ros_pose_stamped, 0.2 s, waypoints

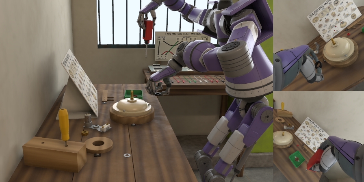R 389 -298 391, 0 0 -100, 97 24 0, 36, tips 15 13 124, 22 63 125, 4 66 124, -10 43 55. L 390 162 135, 4 0 -100, -100 2 -4, 13, tips 17 -27 107, 18 -64 108, 6 -45 63, -10 -43 56. Base. Camera 574 1307 509, -8 -95 -29, -100 8 1
right_pose: {position: {x: 0.3886, y: -0.2975, z: 0.3914}, orientation: {x: 0.615, y: 0.789, z: -0.002, w: 0.001}}
right_gripper: {position: 0.0361}
right_thumb: {thumb_x: 0.0149, thumb_y: 0.0132, thumb_z: 0.1243}
right_index: {index_x: 0.0219, index_y: 0.0632, index_z: 0.1255}
right_middle: {middle_x: 0.0038, middle_y: 0.0656, middle_z: 0.1239}
right_ring: {ring_x: -0.0102, ring_y: 0.0430, ring_z: 0.0552}
left_pose: {position: {x: 0.3903, y: 0.1621, z: 0.1353}, orientation: {x: -0.700, y: 0.714, z: -0.013, w: 0.012}}
left_gripper: {position: 0.0126}
left_thumb: {thumb_x: 0.0168, thumb_y: -0.0270, thumb_z: 0.1069}
left_index: {index_x: 0.0182, index_y: -0.0644, index_z: 0.1082}
left_middle: {middle_x: 0.0063, middle_y: -0.0447, middle_z: 0.0631}
left_ring: {ring_x: -0.0100, ring_y: -0.0426, ring_z: 0.0557}
base: {forward: 0.0000, left: 0.0000, turn_left: 0.000}

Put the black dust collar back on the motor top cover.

right_pose: {position: {x: 0.3883, y: -0.2975, z: 0.3905}, orientation: {x: 0.613, y: 0.790, z: -0.001, w: -0.002}}
right_gripper: {position: 0.0220}
right_thumb: {thumb_x: 0.0175, thumb_y: 0.0571, thumb_z: 0.1104}
right_index: {index_x: 0.0209, index_y: 0.0422, index_z: 0.1168}
right_middle: {middle_x: 0.0047, middle_y: 0.0482, middle_z: 0.1157}
right_ring: {ring_x: -0.0102, ring_y: 0.0429, ring_z: 0.0554}
left_pose: {position: {x: 0.3902, y: 0.1625, z: 0.1341}, orientation: {x: -0.700, y: 0.714, z: -0.013, w: 0.012}}
left_gripper: {position: 0.0000}
left_thumb: {thumb_x: 0.0169, thumb_y: -0.0329, thumb_z: 0.1037}
left_index: {index_x: 0.0196, index_y: -0.0549, index_z: 0.1039}
left_middle: {middle_x: 0.0063, middle_y: -0.0448, middle_z: 0.0630}
base: {forward: 0.0001, left: 0.0001, turn_left: 0.000}
